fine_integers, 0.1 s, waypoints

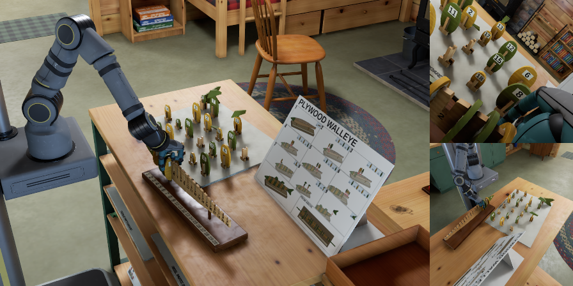R 375 -213 86, -3 11 -99, 99 13 -1, 31, tips 13 9 105, 12 66 105, 5 38 53. Base. Camera -118 -1549 1059, 36 76 -53, 90 -43 0
37492,-21342,8568,-20041,-22892,-1003,3102,1251,853,10461,1220,6634,10540,538,3795,5275,0,0,0

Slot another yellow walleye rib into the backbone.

37465,-21326,8488,-20046,-22891,-1003,3893,1235,208,10459,1217,7498,10534,538,3795,5375,-7,-71,0
